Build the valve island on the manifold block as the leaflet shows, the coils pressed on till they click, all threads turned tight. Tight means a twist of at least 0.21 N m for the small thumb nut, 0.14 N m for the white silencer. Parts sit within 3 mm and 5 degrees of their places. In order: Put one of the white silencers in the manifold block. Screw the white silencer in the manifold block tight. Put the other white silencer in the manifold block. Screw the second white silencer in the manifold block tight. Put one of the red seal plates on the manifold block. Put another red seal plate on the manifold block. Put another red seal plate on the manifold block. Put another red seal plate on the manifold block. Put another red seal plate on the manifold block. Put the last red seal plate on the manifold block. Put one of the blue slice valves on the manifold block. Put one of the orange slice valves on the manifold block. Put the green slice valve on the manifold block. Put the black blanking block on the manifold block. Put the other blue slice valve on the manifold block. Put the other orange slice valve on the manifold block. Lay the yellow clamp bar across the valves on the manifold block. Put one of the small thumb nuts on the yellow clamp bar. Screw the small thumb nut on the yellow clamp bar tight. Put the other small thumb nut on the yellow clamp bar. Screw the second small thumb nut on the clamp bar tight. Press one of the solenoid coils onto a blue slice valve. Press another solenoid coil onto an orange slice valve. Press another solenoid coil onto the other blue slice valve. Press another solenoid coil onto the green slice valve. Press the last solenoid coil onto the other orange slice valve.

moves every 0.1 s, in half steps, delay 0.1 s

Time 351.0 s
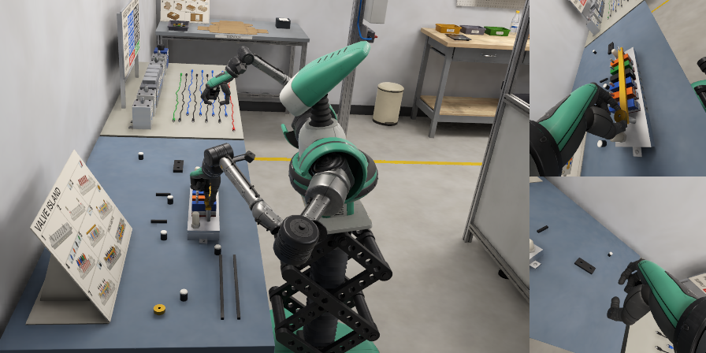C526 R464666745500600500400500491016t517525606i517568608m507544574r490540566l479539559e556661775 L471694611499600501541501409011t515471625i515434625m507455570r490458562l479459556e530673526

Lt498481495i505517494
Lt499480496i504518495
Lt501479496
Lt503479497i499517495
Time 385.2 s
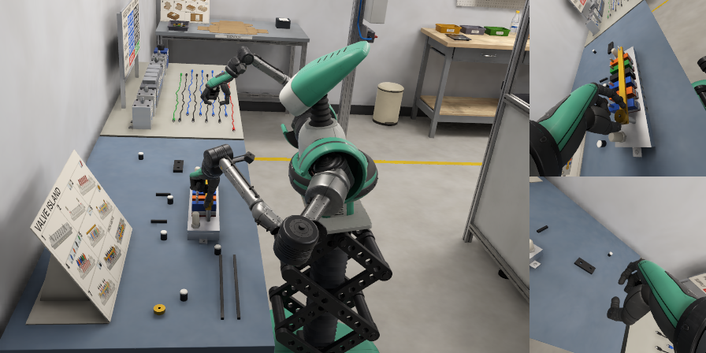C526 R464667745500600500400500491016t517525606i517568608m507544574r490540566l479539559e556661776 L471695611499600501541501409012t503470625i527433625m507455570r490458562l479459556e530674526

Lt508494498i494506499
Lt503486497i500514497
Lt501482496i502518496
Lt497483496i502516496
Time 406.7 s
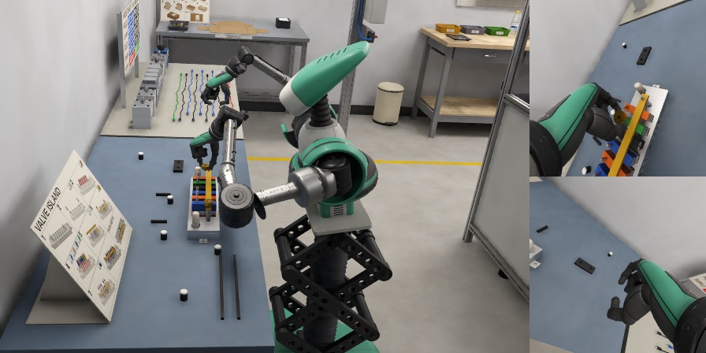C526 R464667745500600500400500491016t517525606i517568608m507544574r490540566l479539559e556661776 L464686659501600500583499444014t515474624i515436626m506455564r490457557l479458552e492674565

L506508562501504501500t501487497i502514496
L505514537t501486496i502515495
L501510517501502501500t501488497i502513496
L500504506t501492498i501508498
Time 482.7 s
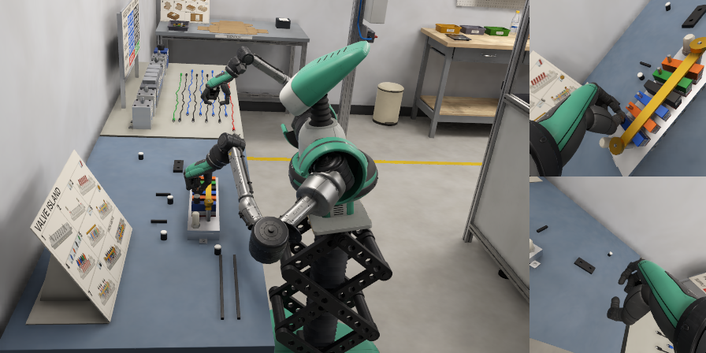C526 R464667745500600500400500491016t517525606i517568608m507544574r490540566l479539559e556661775 L461694620499600503596502473000t520454620i518448623m507455564r490459558l479459553e514683539

L494480454499530499500i498486502m500500505
L491498438499544499500m500500502r500500502l500501502
L495512428499554499500m500500501r500500502
L502516423500560500500r500500502
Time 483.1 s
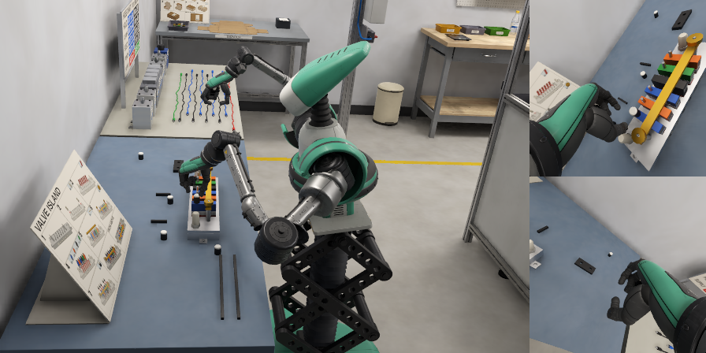C526 R464666745500600500400500491016t517525606i517568608m507544574r490540566l479539559e556661775 L459689611499600502589501454017t515475624i515430625m506457573r490460563l479460558e520680533

L512518424500564500500m500500501r500500502l500500501
L522518428499564499500
R500500500 L532522435499564499500
L540530441499562499500
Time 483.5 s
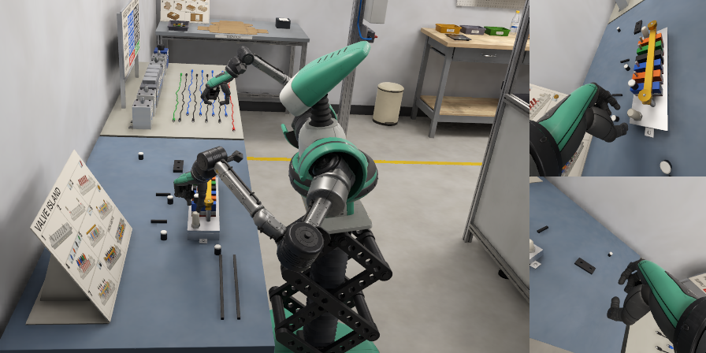C526 R464666745500600500400500491016t517525606i517568608m507544574r490540566l479539559e556661775 L462693595500600501560501420018t515476624i515430625m506457574r490460566l479461560e534678526

L548542447499560499500
L554550452499558499500
L555548461497552500500
L551542468497544500500
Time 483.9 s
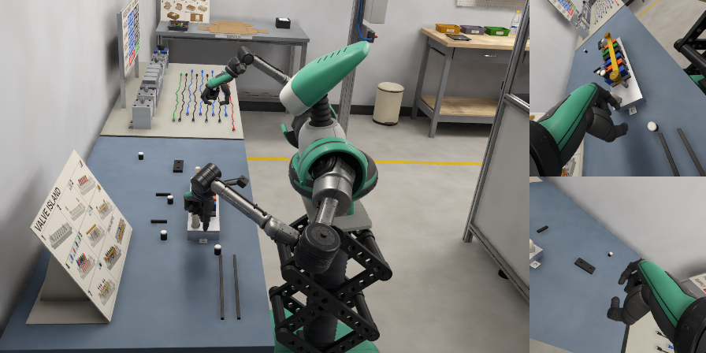C526 R464667745500600500400500491016t517525606i517568608m507544574r490540566l479539559e556661775 L471701584500600501520501402018t515476624i515430625m506457574r490459566l479461560e544676522

L540534480499532499500
L528526487500522497500
L515514495499512499500
hold
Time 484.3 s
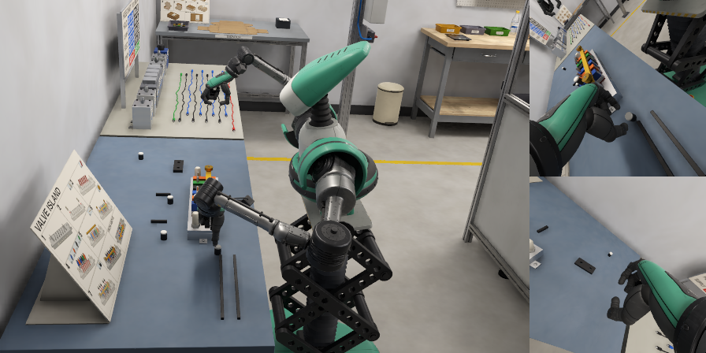C526 R464667745500600500400500491016t517525606i517568608m507544574r490540566l479539559e556661775 L479708578500600500495500400018t515476624i515430625m506457574r490459566l479461560e549673521

L501500499
hold
hold
L501502501t500501500
L503508506501500499500
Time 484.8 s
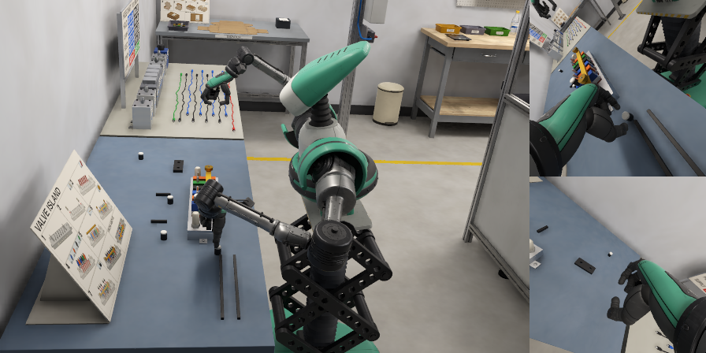C526 R464667745500600500400500491016t517525606i517568608m507544574r490540566l479539559e556661775 L480709578500600499493499400018t515476624i515430625m506457574r490459566l479461560e550672521

L505514507
L503518506
L501522501
L500522500
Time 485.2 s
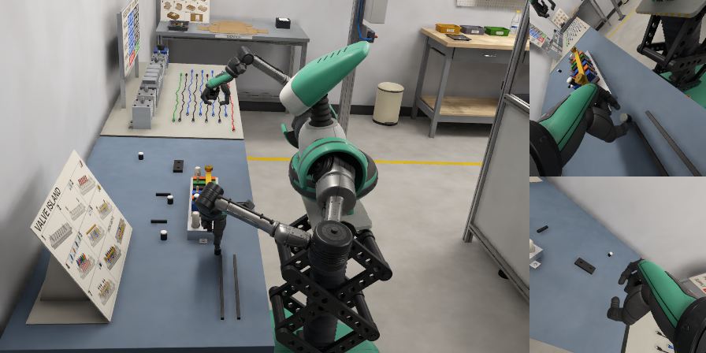C526 R464667745500600500400500491016t517525606i517568608m507544574r490540566l479539559e556661775 L481711579500600500493500400019t515477624i515430625m506457574r490459566l479461560e550673521

L500518500
L500512500
L500510500
hold
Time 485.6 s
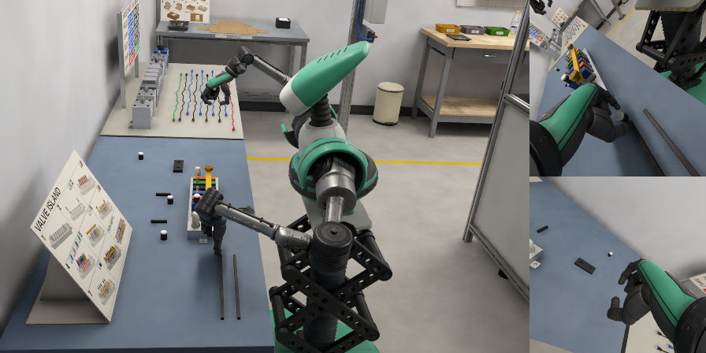C526 R464667745500600500400500491016t517525606i517568608m507544574r490540566l479539559e556661775 L481715579501600500493500400019t515477624i515430625m506457574r490459566l479461560e550673521

hold
hold
Lt500496500i500506500
hold
Lt500496500i501506500
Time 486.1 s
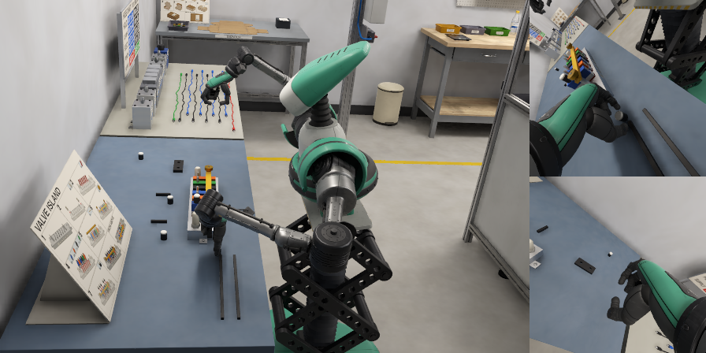C526 R464667745500600500400500491016t517525606i517568608m507544574r490540566l479539559e556661775 L481716579500600500493500400018t515476624i515431626m506457574r490459566l479461560e550673521

Lt500496500i501506500
Li501506500
Lt499496500i500506500
Lt499496500i500506500
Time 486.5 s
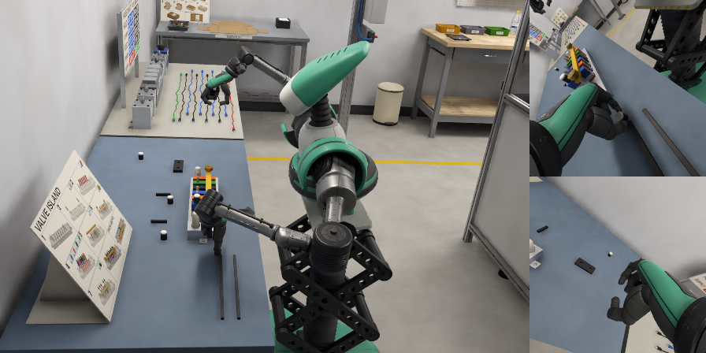C526 R464667745500600500400500491016t517525606i517568608m507544574r490540566l479539559e556661775 L481716579500600500493500400009t515471624i516439626m506457574r490459566l479461560e550673521

Lt501493498i501509497l500500499
Lt503477492i505523489m500500497r500500498l500500498
Lt505463482i508535479r500500497l501500497
L500492500t505460479i508537477m500500497
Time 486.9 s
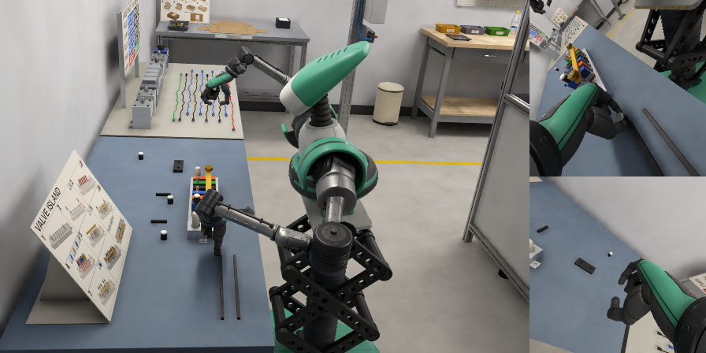C526 R464667745500600500400500491016t517525606i517568608m507544574r490540566l479539559e556661775 L481716579500600500493500400006t515470624i516443625m506457574r490459565l479461559e550673521

L500476500t505459479i508537477m500500497r500500497l501499497
L500464500m500500497r500500497
L500464500i508538476m500500497l500500498
L500474500t507460479m500500497r500500497l500500498
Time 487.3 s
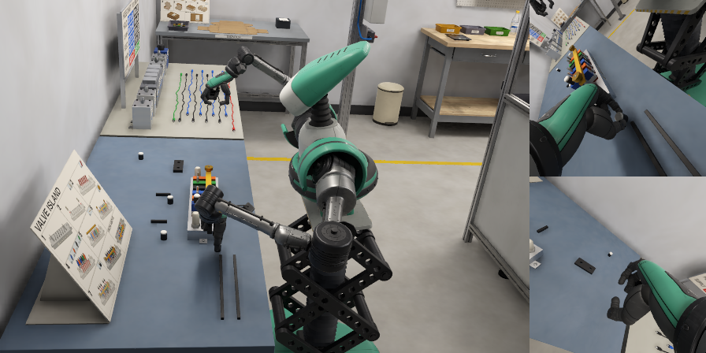C526 R464667745500600500400500491016t517525606i517568608m507544574r490540566l479539559e556661775 L481712579500600500493500400004t514468624i516443625m506456570r490459561l479460555e550673521

L500488500
L500496500m500500497r499499497l500499498
hold
Lm500500497l500499498
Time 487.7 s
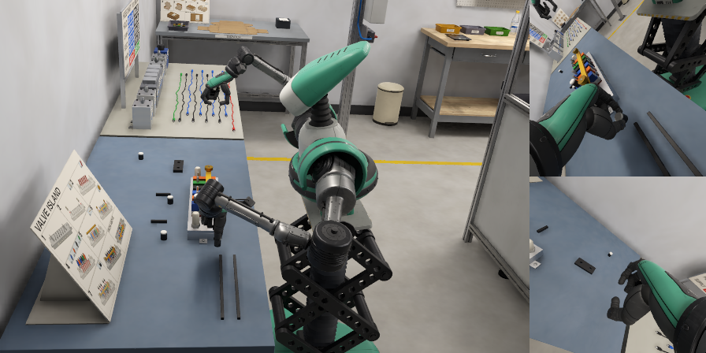C526 R464667745500600500400500491016t517525606i517568608m507544574r490540566l479539559e556661775 L481708579500600500493500400004t513468624i516443625m506456566r490459559l479460553e549673521

L497494506500496500500t509460479m500499498r500499498
L492484517500486500500
L486472533501472501500
L480460549501460501500
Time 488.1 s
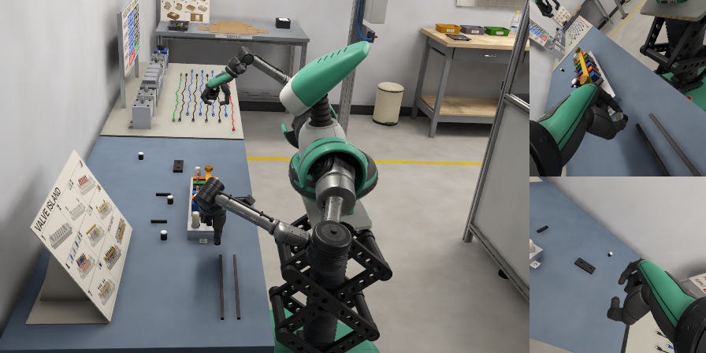C526 R464667745500600500400500491016t517525606i517568608m507544574r490540566l479539559e556661775 L480707581501600500498500400005t514468624i516443625m507455563r490458556l478459551e549673521

L475450561500452500500e473504506
L472444566500448500500
L471442568501446501500
L469444569501444501500
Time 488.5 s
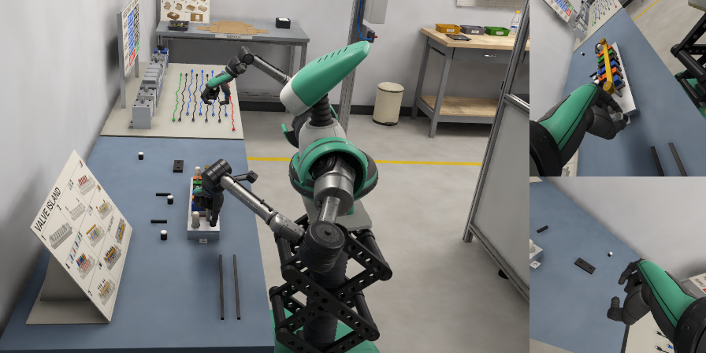C526 R464666745500600500400500491016t517525606i517568608m507544574r490540566l479539559e556661776 L475697592501600500530500405005t515468624i516443625m507455563r490458556l478459551e543674522

L471452571501442501500
L469464572501440501500
L467478575501438501500
L467488578501438501500
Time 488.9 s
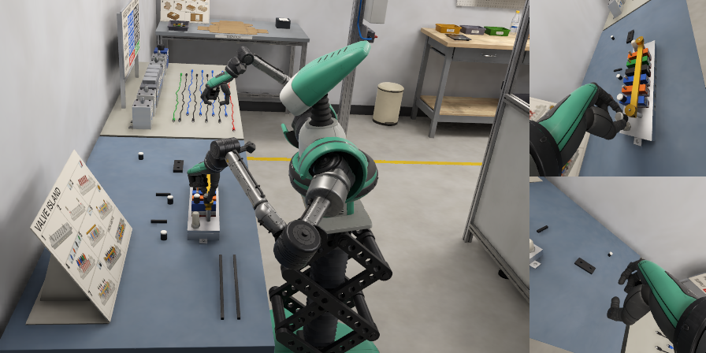C526 R464667745500600500400500491016t517525606i517568608m507544574r490540566l479539559e556661776 L469687607500600501566500425005t515468624i516443625m507455563r490458556l478459551e528677528

L469498572501440501500
L472506564500446500500
L478512551500458500500
L487516535499472501500
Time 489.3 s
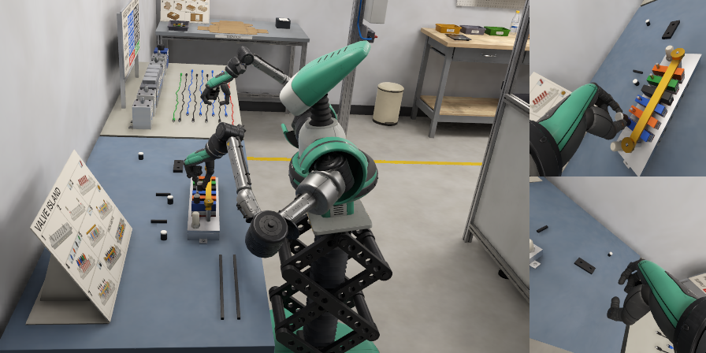C526 R464667745500600500400500491016t517525606i517568608m507544574r490540566l479539559e556661775 L462686623500600502591501460005t515468624i516443625m507455563r490458556l478459551e510678541

L492516517499484501500
L497510506500492500500
hold
L500500500
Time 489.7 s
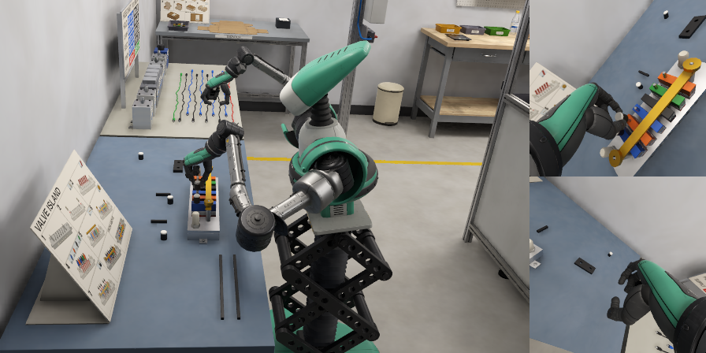C526 R464667745500600500400500491016t517525606i517568608m507544574r490540566l479539559e556661776 L460689628499600501596501473005t515468624i516443625m507455563r490458556l478459551e505679546

hold
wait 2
L500500500t508460479i508537477m500500499r500499500l500499500
L499504499503500500500
L499506499
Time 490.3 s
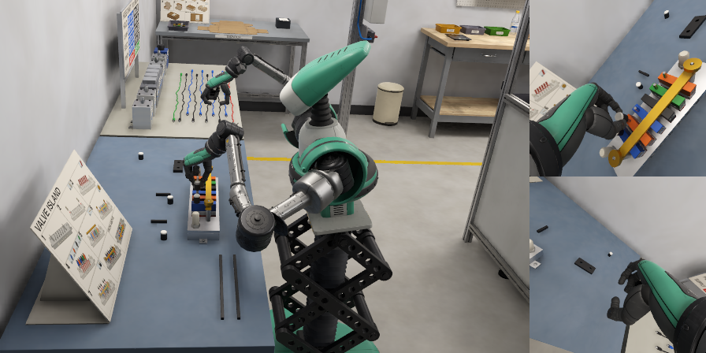C526 R464667745500600500400500491016t517525606i517568608m507544574r490540566l479539559e556661776 L460689628499600501596501473005t516469624i516443625m507455563r490458556l478458551e505679547

L500506497
L501506499
L500508500
L500508500
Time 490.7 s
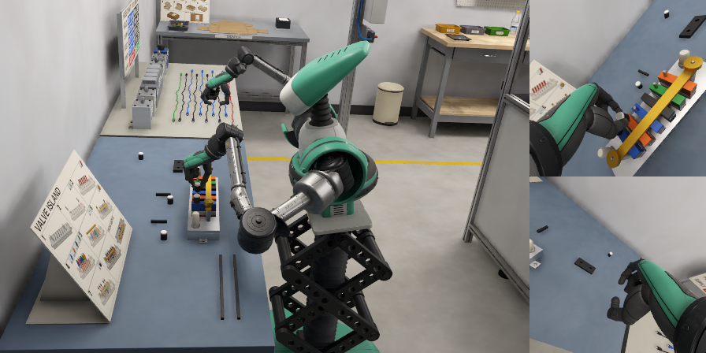C526 R464667745500600500400500491016t517525606i517568608m507544574r490540566l479539559e556661776 L460691627499600503596501473004t520468624i516443625m507455563r490457556l478458551e506680546

L500510500t501460479
L500514500
L499518499
L500522497
